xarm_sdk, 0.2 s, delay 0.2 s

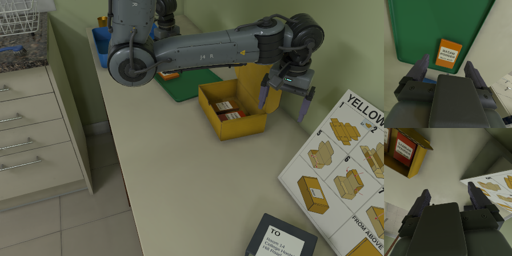R 335 -252 999, 1 9 -100, 69 -72 -6, 94. L 184 353 896, 0 0 -100, -95 -31 0, 89. Base. Camera -82 -796 1461, 23 74 -63, 95 -31 -1
right.set_servo_cartesian([335.0, -252.5, 998.6, -176.4, -3.8, 43.3])
right.set_gripper_position(850)
left.set_servo_cartesian([183.8, 353.3, 895.9, -179.9, -0.2, -72.2])
left.set_gripper_position(805)
base.move(0.0, 0.0, 0.0)

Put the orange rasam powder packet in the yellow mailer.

right.set_servo_cartesian([335.3, -252.6, 998.7, -176.5, -3.8, 43.3])
left.set_servo_cartesian([176.1, 389.1, 893.9, -180.0, -0.1, -78.4])
base.move(0.0, -0.2, 0.0)
